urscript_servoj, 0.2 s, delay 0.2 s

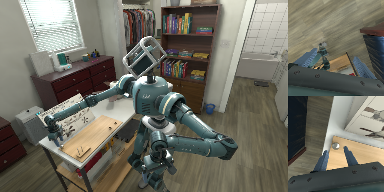R joints 66 33 -57 40 -118 87 45, 599 -389 77, -1 -1 -100, -68 -74 1, 46. L joints 56 81 -40 121 94 -106 107, 349 370 263, 1 0 -100, 93 -36 1, 110. Torso joints 432. Base. Camera 655 650 906, -57 -66 -49, -74 67 -4
servoj([1.1595, 0.5743, -0.9981, 0.7048, -2.0530, 1.5260, 0.7881]) # right
rq_move(148) # right
servoj([0.9771, 1.4104, -0.7030, 2.1124, 1.6338, -1.8518, 1.8734]) # left
rq_move(1) # left
set_torso([0.432])
set_base([0.000, 0.000, 0.0000])

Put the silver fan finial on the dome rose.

servoj([1.1287, 0.5179, -1.0101, 0.5782, -2.0569, 1.4316, 0.7294]) # right
rq_move(0) # left
